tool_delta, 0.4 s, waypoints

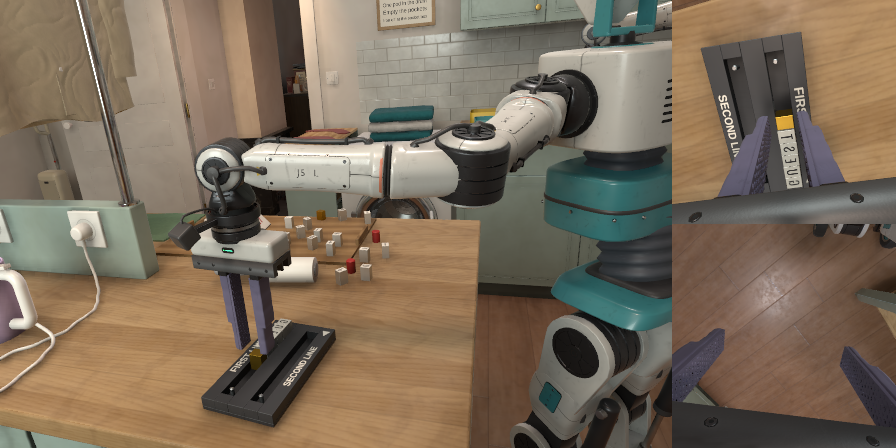R 699 259 1364, 0 100 0, -89 0 -46, 128. L -149 376 580, 0 100 0, -92 0 39, 30. Base. Camera 433, -3 34 94, 100 8 0

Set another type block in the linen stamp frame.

R500500500 L360458489500500500500 B500500500
